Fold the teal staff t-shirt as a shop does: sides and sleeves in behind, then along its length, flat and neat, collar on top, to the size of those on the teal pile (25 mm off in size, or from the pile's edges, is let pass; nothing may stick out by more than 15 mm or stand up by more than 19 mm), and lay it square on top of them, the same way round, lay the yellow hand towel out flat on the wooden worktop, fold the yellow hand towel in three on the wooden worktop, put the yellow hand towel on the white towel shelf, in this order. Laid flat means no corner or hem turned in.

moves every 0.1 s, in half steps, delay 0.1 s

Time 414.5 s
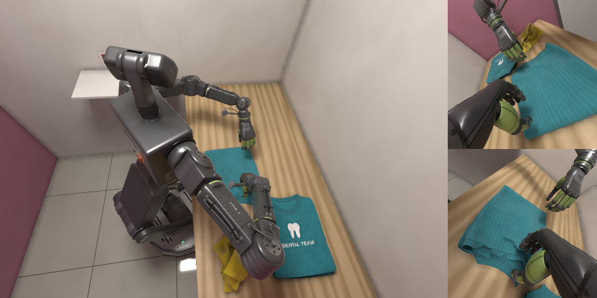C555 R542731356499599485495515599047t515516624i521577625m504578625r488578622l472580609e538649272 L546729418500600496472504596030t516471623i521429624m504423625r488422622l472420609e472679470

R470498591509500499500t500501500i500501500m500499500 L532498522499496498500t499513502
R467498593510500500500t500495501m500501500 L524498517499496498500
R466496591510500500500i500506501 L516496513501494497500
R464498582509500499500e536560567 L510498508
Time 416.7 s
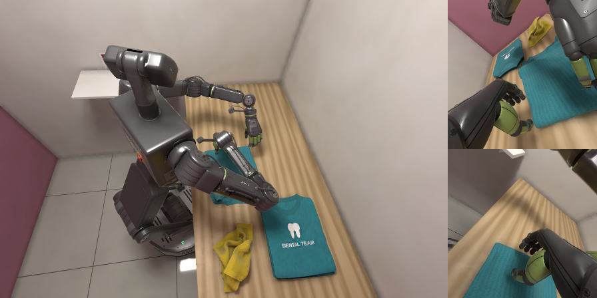C555 R510730410499600494495506600046t515516624i521577625m504577625r488578622l472580609e555691326 L553729423501600495468505595046t515483625i521423625m504423625r488422622l472420609e475678467

hold
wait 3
L497496502
R497498502500498500500 B500500498
L498498504500498500500 B500501497
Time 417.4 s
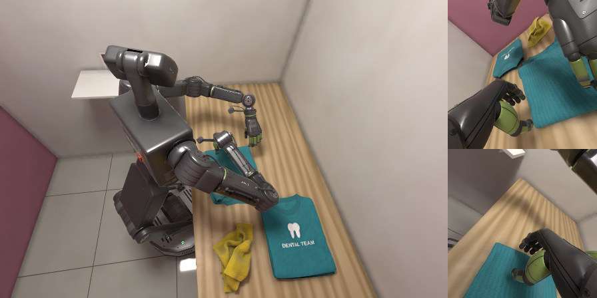C555 R510730410499600494495506600046t515516624i521577625m504577625r488578622l472580609e555691326 L552729423501600495468505595046t515483625i521423625m504423625r488422622l472420609e475678467

R497498502 L496498505 B500501496
R495498503502498499500 L495498506499498498500 B499501496
R496498505 L495498506499498498500 B499501495
R495498503500498500500 L495498506500498500500 B500501494
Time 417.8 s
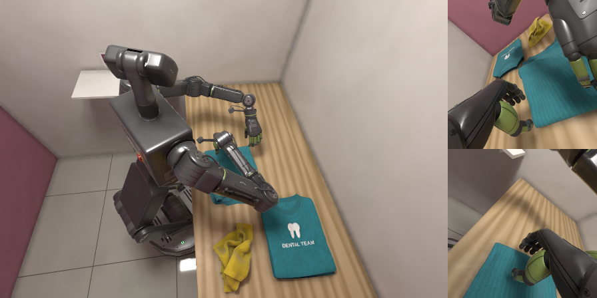C555 R510730410500600495495505600046t515516624i521577625m504577625r488578622l472580609e554691326 L553729423502600495468505595046t515483625i521423625m504423625r488422622l472420609e475678468

R496498505500496500500 L494498509500496500500 B500501493
R497498507 L495498511 B499501493
R496498508499496498500 L493498512500496500500 B499501492
R495498506 L491496511 B499502491
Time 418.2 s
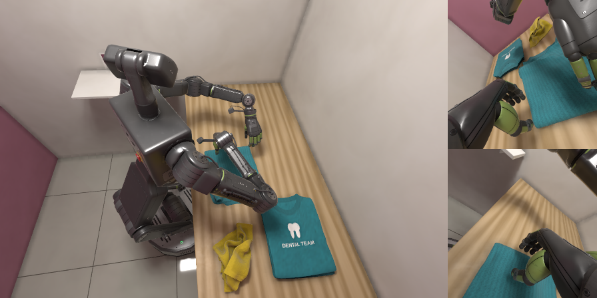C555 R510730410499600495495505600046t515516624i521577625m504577625r488578622l472580609e552691325 L553729423501600495468505595046t515483625i521423625m504423625r488422622l472420609e475679469

R495500506500496500500e506494508 L492498513500496500500 B499502490
R494500509500496500500 L493498515500496500500 B499502489
R496498508500496500500 L494498516500496500500 B500502488
R496498508500494500500 L494498516502496499500 B500502487
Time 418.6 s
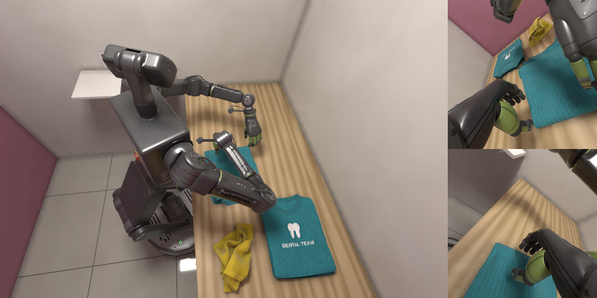C555 R510730410500600494495506600046t515516624i521577625m504577625r488578622l472580609e551691324 L552729423501600495468505595046t515483625i521423625m504423625r488422622l472420609e476679470

R495498511500494500500 L492498517502494499500 B499502487
R494498509500494500500 L491498518500494500500 B499503486
R492498510500494500500 L491496518500494500500 B499503485
R493498512500494500500 L489498520500494500500 B499503485
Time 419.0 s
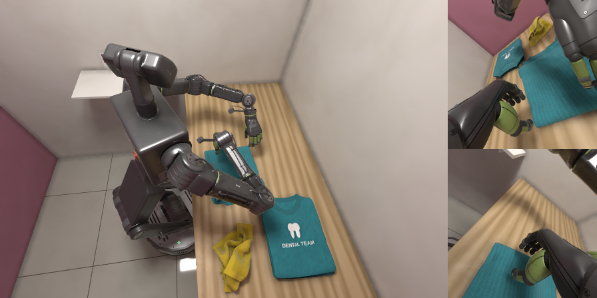C555 R510730410500600494495506600046t515516624i521577625m504577625r488578622l472580609e548691323 L553729423501600496468505595046t515483625i521423625m504423625r488422622l472420609e476679473

R495498511500494500500 L490498521500494500500 B498503484
R495498511500494500500 L490498521500492500500 B498503483
R493498512500494500500 L490498521500492500500e487494516 B499503483
R493498512502494499500 L491498523500494500500 B499503482
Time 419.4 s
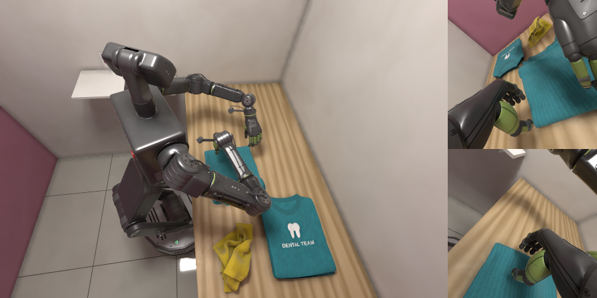C555 R510730410499600494495506600046t515516624i521577625m504577625r488578622l472580609e545690321 L552729422501600496468505594046t515483625i521423625m504423625r488422622l472420609e477679475

R495498513502492499500 L493496524500494500500 B499503481
R493498515500492500500 L490498524500492500500 B499503481
R493498515500492500500 L488498525500492500500 B498504481
R493500515500492500500 L488498525500492500500 B498504480
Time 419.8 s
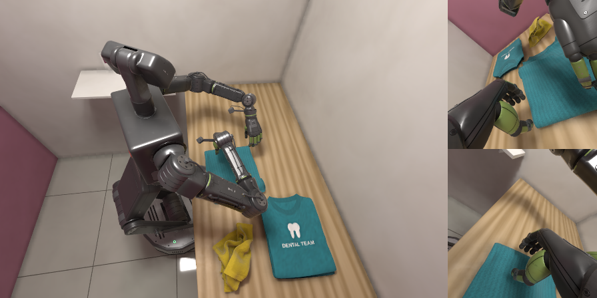C555 R510730410500600494495506600046t515516624i521577625m504577625r488578622l472580609e541690319 L553729423501600496468504595046t515483625i521423625m504423625r488422622l472420609e478679478

R492498513500492500500 L488496525499492498500 B498504479
R493498515500492500500 L490498528499492498500 B499504479
R496498515500492500500 L490498528500492500500 B499504478
R494498516500490500500 L489498530501490502500 B498504478
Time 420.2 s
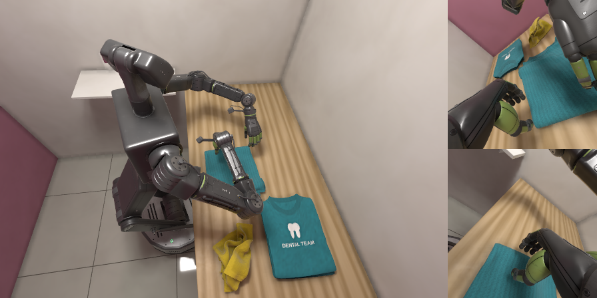C555 R510730410499600494495506600046t515516624i521577625m504577625r488578622l472580609e537690318 L552728423502600495468505595046t515483625i521423625m504423625r488422622l472420609e479679481

R493498515500490500500 L488498528500490500500 B498504477
R490498514500492500500 L488498528500492500500 B498504477
R491498516502492499500 L488498528500492500500 B499504477
R494498516502490499500 L489498530500490500500 B498504477
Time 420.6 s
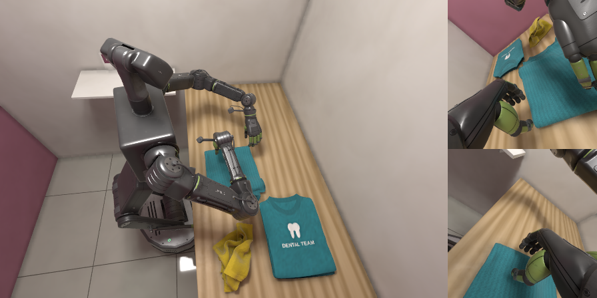C555 R509730410499600494495506600046t515516624i521577625m504577625r488578622l472580609e532690316 L552729423501600495468505595046t515483625i521423625m504423625r488422622l472420609e481679484

R494498516500490500500 L490498531500490500500e480492524 B498504476
R493498515500490500500 L489498530500490500500 B498504476
R493498515500490500500 L486496529500490500500 B499505476
R492498517500490500500 L487498531500490500500 B498505476
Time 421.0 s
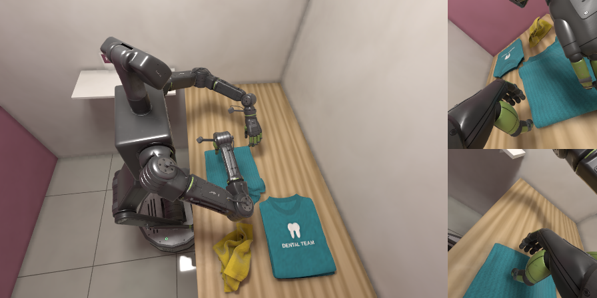C555 R510730410500600494495506600046t515516624i521577625m504577625r488578622l472580609e527689315 L552729423502600495468505595046t515483625i521423625m504423625r488422622l472420609e483678488

R492498517500492500500 L488498532500490500500 B498505475
R492498517500492500500 L487498531500490500500 B498504475
R493498515500490500500 L488498528500490500500 B498504475
R493498515502490499500 L489498530500490500500 B498504475
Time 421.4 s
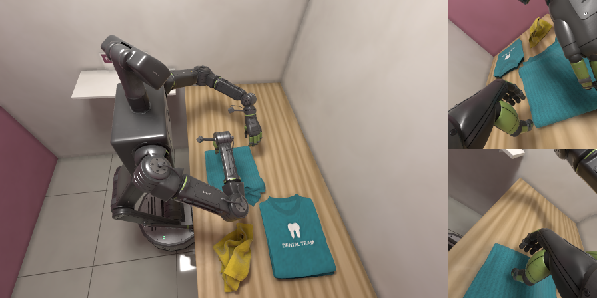C555 R510730410499600494495506600046t515516624i521577625m504577625r488578622l472580609e522689315 L552729423501600495468505594046t515483625i521423625m504423625r488422622l472420609e484677491

R491498516502490499500 L487498531502492499500 B499505475
R492498517500490500500 L488498532502490499500 B499505475
R494498519500490500500 L488498532500490500500 B498505475
R494498516500490500500 L487498531500490500500 B498504475
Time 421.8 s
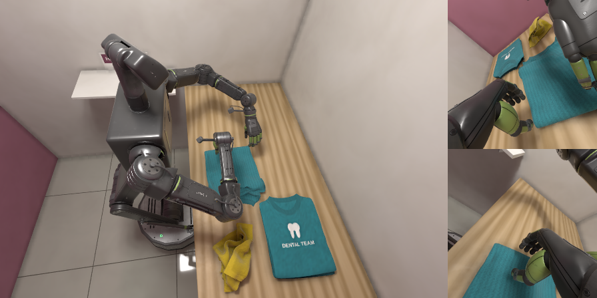C555 R510730410499600494495506600046t515516624i521577625m504577625r488578622l472580609e517689314 L553729423502600496468505595046t515483625i521423625m504423625r488422622l472420609e487677494

R493498515500490500500 L486498529500490500500 B498504475
R492498513500490500500 L489498530500490500500 B498505475
R493498515500490500500 L489496530500490500500 B498505475
R492498517502490499500 L487498531500490500500 B498504475
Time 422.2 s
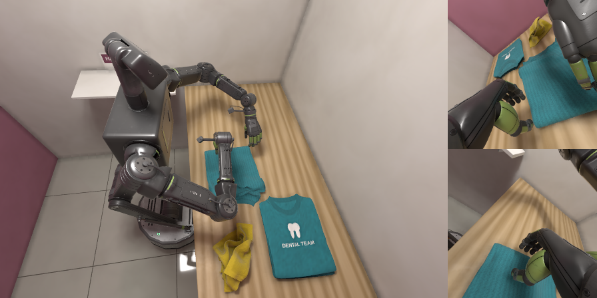C555 R510730410499600494495506600046t515516624i521577625m504577625r488578622l472580609e512688314 L553728423502600495468505595046t515483625i521423625m504423625r488422622l472420609e489676497

R491498516502490499500 L489498530500492500500 B498504476
R492498513500490500500 L488498528500492500500e480486521 B498505476
R493498515500492500500 L488498528500490500500 B499505476
R492498517500492500500 L489498530500490500500 B499504476
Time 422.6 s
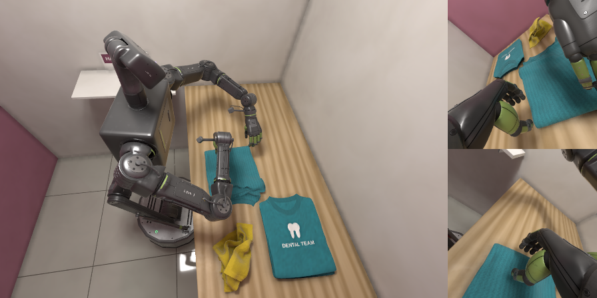C555 R510730410499600494495506600046t515516624i521577625m504577625r488578622l472580609e507688315 L553729423502600495468505595046t515483625i521423625m504423625r488422622l472420609e491673499

R493498515500490500500 L489498530501490502500 B498504477
R493498512500490500500 L489498527501490502500 B498504477
R492498513500492500500 L486496526500492500500 B498504477
R493498515502492499500 L488496528500492500500 B498504478
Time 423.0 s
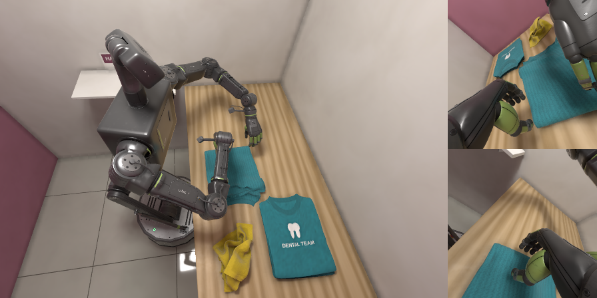C555 R510730410499600494495506600046t515516624i521577625m504577625r488578622l472580609e502688315 L553729423501600495468505595046t515483625i521423625m504423625r488422622l472420609e494671501

R493498515502492499500 L489498527500492500500 B498504478
R493498515500492500500 L490498524502492499500 B499504479
R495498513500492500500 L490498524502492499500 B499504479
R493498512500492500500 L490498524500492500500 B499504480
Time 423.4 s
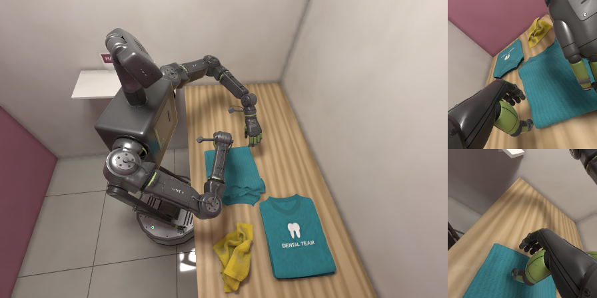C555 R510730410499600494496506600046t515516624i521577625m504577625r488578622l472580609e498688316 L553729423502600496468505595046t515483625i521423625m504423625r488422622l472420609e496669503

R493498512500492500500e507490514 L490498524500492500500 B498503480
R493496512500492500500e508490516 L490498524500492500500 B498503480
R493498512499492498500 L489496522500492500500 B499503481
R492500510500492500500 L489498522500492500500 B499504482
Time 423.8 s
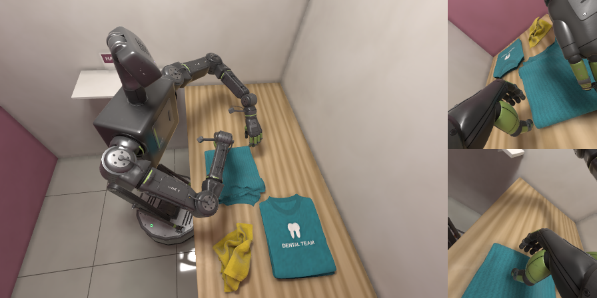C555 R510730410500600494496506600046t515516624i521577625m504577625r488578622l472580609e495686317 L553729422502600495468505595046t515483625i521423625m504423625r488422622l472420609e499667504

R493498512502492499500 L491498523500494500500 B499504483
R493498512502494499500 L492498520500494500500 B499503483
R495498511500494500500 L491498518500494500500 B499503484
R496498508500494500500 L490498517500494500500 B498503484
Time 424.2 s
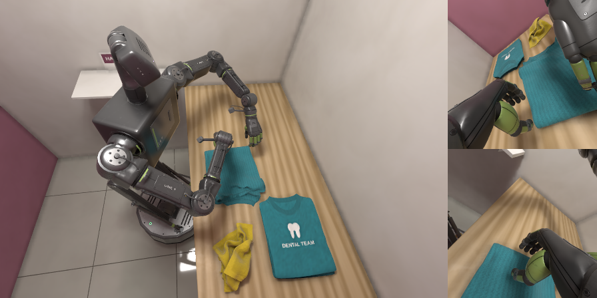C555 R510730410500600494495506600046t515516624i521577625m504577625r488578622l472580609e492686318 L553729423501600495468505595046t515483625i521423625m504423625r488422622l472420609e501665505

R494496509500494500500 L491496518500494500500 B498502485
R492496510500494500500 L491496518500494500500 B499502486
R495498506 L491498516500494500500 B499503487
R497500507500496500500 L495498513500496500500 B499503487
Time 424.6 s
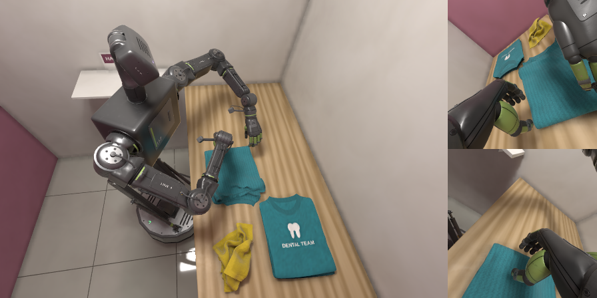C555 R510730410499600494495506600046t515516624i521577625m504577625r488578622l472580609e489686318 L553728423501600495468505595046t515483625i521423625m504423625r488422622l472420609e502662506

R496498508500494500500 L495498513500496500500 B499502488
R494496509 L492498513500496500500 B500502489
R495498506502496499500 L491498511502496499500 B500502490
R496498505 L493498512502496499500 B499502490
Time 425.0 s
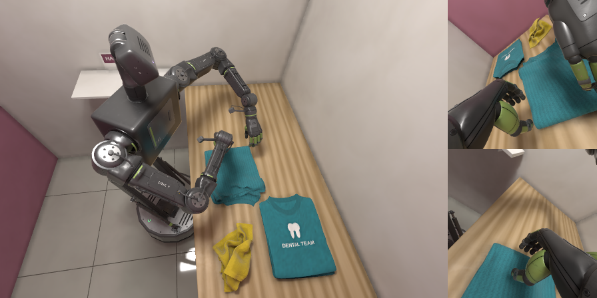C555 R510730410499600494496506600046t515516624i521577625m504577625r488578622l472580609e487686319 L553729422502600495469505595046t515483625i521423625m504423625r488422622l472420609e504660506

R496498505500496500500 L495498511500496500500 B499501491
L494496509 B499501492
R495498503500498500500 L495496506500498500500 B500501493
R495498503500498500500 L495498506500496500500 B500501494
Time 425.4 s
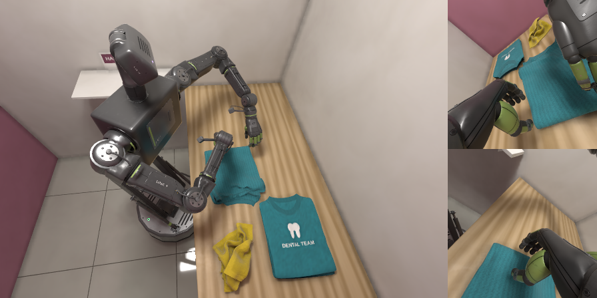C555 R510730410499600494496506600046t515516624i521577625m504577625r488578622l472580609e485686320 L553729422501600495469505595046t515483625i521423625m504423625r488422622l472420609e505659507

R498498504 L496498505 B500501495
R497498502499498498500 L496498505 B499501495
B499501496
R496498501500498500500 L495498503500498500500 B500501497
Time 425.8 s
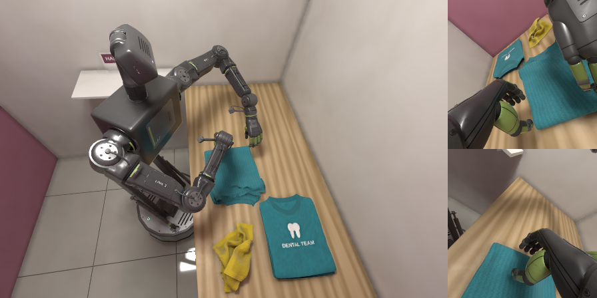C555 R510730410500600494496506600046t515516624i521577625m504577625r488578622l472580609e484686320 L553729422501600495469505595046t515483625i521423625m504423625r488422622l472420609e506658507

hold
hold
hold
R497498499 L497496499
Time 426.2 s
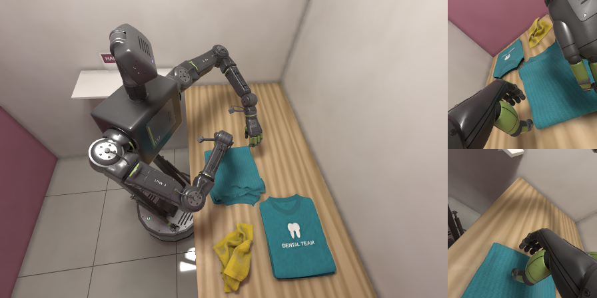C555 R510730410499600494496506600046t515516624i521577625m504577625r488578622l472580609e484686320 L553729422501600495468505595046t515483625i521423625m504423625r488422622l472420609e506658507

hold
hold
hold
R491502501 L493504497
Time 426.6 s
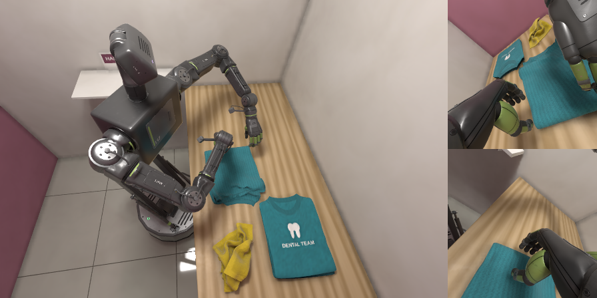C555 R510730410499600494496506600046t515516624i521577625m504577625r488578622l472580609e484686320 L553729423501600495468505595046t515483625i521423625m504423625r488422622l472420609e506658507

R483506504 L491510497
R477510506502498499500 L487518495500502500500
R471516508502496499500 L484524494
R468524507502496499500 L484530494502502499500
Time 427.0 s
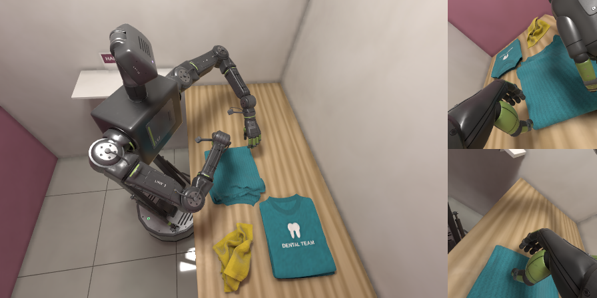C555 R506733411500600495494505600046t515516624i521577625m504577625r488578622l472580609e483688320 L551733422501600495469505595046t515483625i521423625m504423625r488422622l472420609e506659506

R473528506502496499500 L484536494
R479532505502496499500 L488540496500502500500
R488534503 L493540497
R493532500500498500500 L494534499500502500500
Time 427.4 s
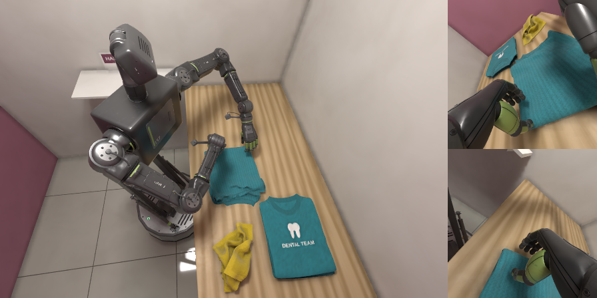C555 R502740413500600495492505600046t515516624i521577625m504577625r488578622l472580609e481692321 L549742421501600496470505595046t515483625i521423625m504423625r488422622l472420609e507663505

R497528499 L496528498
R497522499 L497522499
R497516499 L499514498
R497508499 L497506499
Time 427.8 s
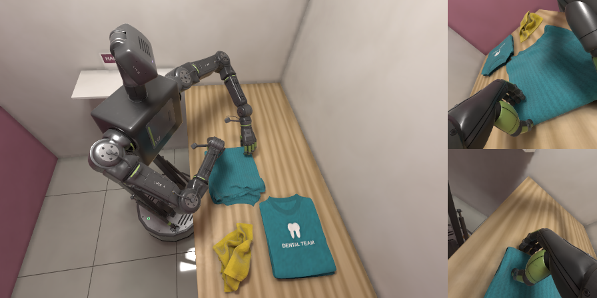C555 R502746413500600495491505600046t515516624i521577625m504577625r488578622l472580609e479695322 L549747421501600496471505596046t515483625i521423625m504423625r488422622l472420609e508665504

hold
hold
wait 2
L498498497
R498496497 L497496495
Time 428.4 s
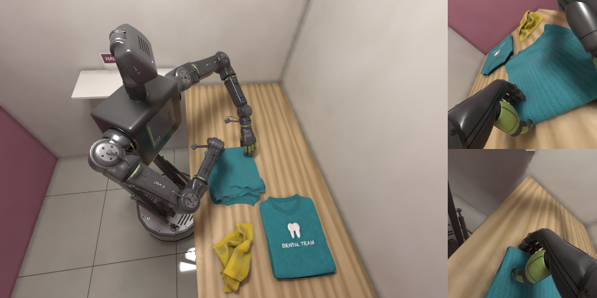C555 R502746413500600495491505600046t515516624i521577625m504577625r488578622l472580609e479695322 L549748421501600496471505596046t515483625i521423625m504423625r488422622l472420609e508665504

L497496495
hold
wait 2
R497500499 L496498498
R497504499 L496502498
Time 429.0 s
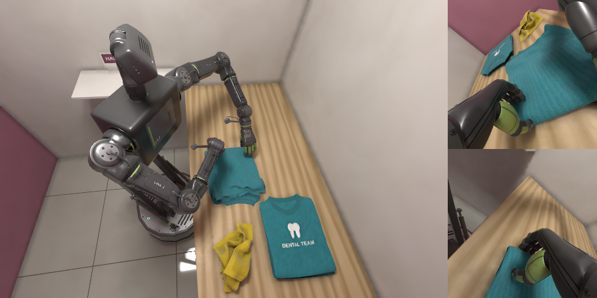C555 R502746413500600495491505600046t515516624i521577625m504577625r488578622l472580609e479695321 L549748421501600496471505596046t515484625i521423625m504423625r488422622l472420609e508665504

R497506499 L496504498
R497506499 L497506499
R497506499 L497506499
R497506499 L497504499
